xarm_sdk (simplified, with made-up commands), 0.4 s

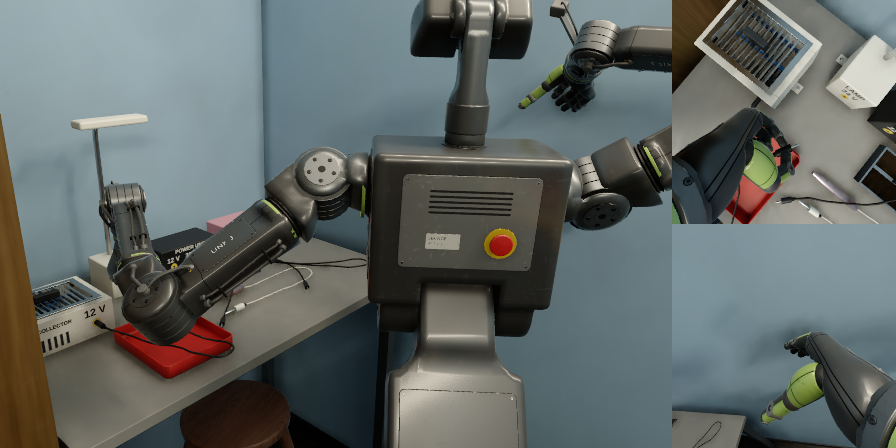R 323 -207 497, 60 44 -67, 64 -77 7, 96, tips 15 -12 123, 21 106 124, 4 106 125, -13 107 122, -28 104 102. L 227 601 105, 56 -40 -72, 32 -70 64, 1, tips 18 -34 107, 19 -53 110, 7 -45 62, -10 -44 56, -22 -42 51. Base. Camera -836 171 624, 94 3 -33, 4 -100 2
right.set_servo_cartesian([322.7, -206.6, 497.3, 174.1, -48.0, 44.3])
right.set_gripper_position(850)
right.move_thumb(14.9, -12.0, 123.1)
right.move_index(21.1, 105.6, 124.2)
right.move_middle(3.9, 106.3, 125.3)
right.move_ring(-12.5, 106.7, 121.6)
right.move_little(-28.2, 104.4, 102.2)
left.set_servo_cartesian([226.6, 600.7, 105.5, 138.7, -15.4, 37.4])
left.set_gripper_position(5)
left.move_thumb(17.9, -33.7, 107.3)
left.move_index(18.7, -53.3, 109.6)
left.move_middle(6.7, -45.3, 62.4)
left.move_ring(-10.5, -43.5, 55.7)
left.move_little(-22.1, -41.7, 51.0)
base.move(0.0, 0.0, 0.0)

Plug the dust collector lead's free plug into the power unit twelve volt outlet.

right.set_servo_cartesian([322.6, -206.6, 497.4, 174.2, -48.0, 44.3])
left.set_servo_cartesian([302.4, 580.1, 57.1, 138.6, -14.5, 54.2])
left.set_gripper_position(0)
left.move_thumb(20.8, -58.1, 90.8)
left.move_index(24.7, -28.8, 88.1)
left.move_middle(6.6, -45.0, 62.0)
left.move_ring(-10.4, -43.5, 54.8)
left.move_little(-21.6, -42.3, 50.6)
base.move(0.0, 0.2, 0.0)
